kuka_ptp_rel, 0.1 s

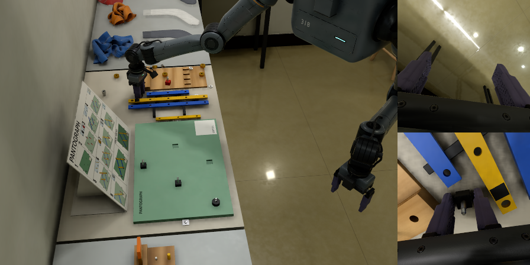R joints 22 26 51 41 7 -74 -4, 359 -699 20, 0 0 -100, 85 53 0, 32. L joints -31 -3 9 130 14 -99 -23, 242 308 128, 0 0 -100, 0 100 0, 94. Torso joints 536. Base. Camera 1179 676 1220, -48 -56 -67, -76 65 0

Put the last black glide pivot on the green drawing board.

R: GRIP(0.0)
